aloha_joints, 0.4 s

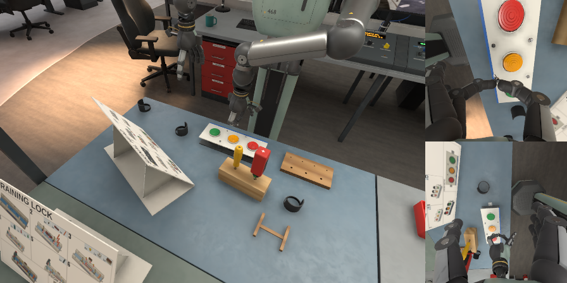R joints 128 53 -123 123 -77 18 -24, 444 -277 317, 0 1 -100, -100 -1 0, 126, tips 0 -73 145, 23 71 147, 0 71 147, -23 71 147. L joints 85 2 -107 91 -72 -5 -14, 445 -51 113, 0 0 -100, 98 -22 0, 1, tips 0 12 129, 23 -90 138, 0 -7 131, -23 -92 138. Torso joints 834. Base. Camera 1144 155 759, -62 -28 -73, -44 90 2
[1.487, 0.037, -1.870, 1.581, -1.265, -0.088, -0.247, 0.01, 0.000, 0.012, 0.129, 0.023, -0.090, 0.138, 0.000, -0.007, 0.131, -0.023, -0.092, 0.138, 2.233, 0.921, -2.144, 2.152, -1.337, 0.308, -0.421, 1.00, 0.000, -0.073, 0.145, 0.023, 0.071, 0.147, 0.000, 0.071, 0.147, -0.023, 0.071, 0.147, 0.834, 0.000, 0.000, 0.000]

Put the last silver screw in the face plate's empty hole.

[1.430, -0.084, -1.893, 1.414, -1.232, -0.091, -0.278, 0.00, 0.000, 0.010, 0.128, 0.023, -0.090, 0.139, 0.000, -0.004, 0.129, -0.023, -0.095, 0.135, 2.233, 0.918, -2.142, 2.152, -1.336, 0.308, -0.418, 1.00, 0.000, -0.073, 0.145, 0.023, 0.071, 0.147, 0.000, 0.071, 0.147, -0.023, 0.071, 0.147, 0.834, 0.000, 0.000, 0.000]
